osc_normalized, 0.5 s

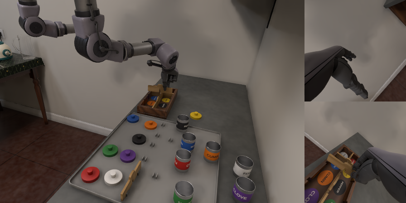R 456 -198 100, 0 0 -100, 86 52 0, 0, tips 15 39 123, 21 53 126, 5 53 125, -12 43 55, -28 40 51. L 454 349 131, 1 45 -89, -96 -25 -14, 96, tips 15 12 123, 26 -105 124, 5 -106 125, -16 -106 122, -40 -102 103. Base. Camera -246 -785 503, 64 61 -47, 71 -70 5

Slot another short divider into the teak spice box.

[0.013, -0.001, -0.097, 0.138, -0.009, -0.003, 1.00, 0.000, 0.000, 0.000, 0.000, 0.000, 0.000, 0.000, 0.000, 0.000, 0.000, 0.000, 0.000, 0.000, 0.000, 0.000, 0.000, 0.000, 0.000, 0.000, 0.000, 0.000, -1.00, 0.000, 0.000, 0.000, 0.000, 0.000, 0.000, 0.000, 0.000, 0.000, 0.000, 0.000, 0.000, 0.000, 0.000, 0.000, 0.000, 0.000, 0.000]
